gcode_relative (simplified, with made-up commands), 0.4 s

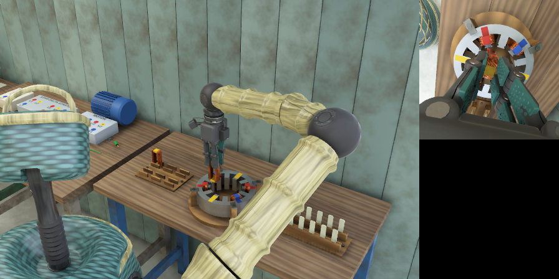R 738 -163 183, 0 0 -100, 93 -37 0, 18. Camera -533 -434 1007, 85 19 -50, 21 -98 -1

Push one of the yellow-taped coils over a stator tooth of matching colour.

G91 G1 X-12.8 Y-26.3 Z-49.3 A0.0 B0.0 C0.0 S0.0
